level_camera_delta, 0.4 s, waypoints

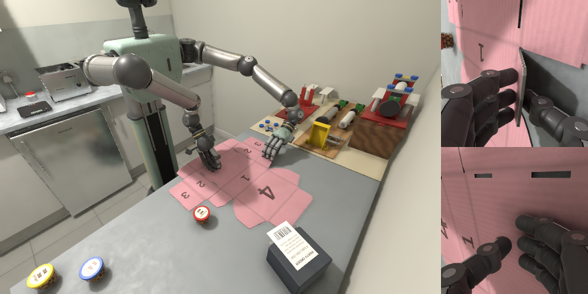R -42 589 656, 44 78 -44, -55 62 55, 5, tips 0 -12 145, 23 10 147, 0 10 147, -23 10 147. L 199 578 699, -58 59 -56, 41 81 42, 1, tips 0 13 145, 23 -6 147, 0 -5 147, -23 -5 147. Base. Camera 613, -2 59 80, 100 4 0

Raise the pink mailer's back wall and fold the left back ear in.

R499513502501500501516t500500500i500514504m500517504r500517505 L501502499500500500499t500478489i500508495m500512495r500512495 B500500500
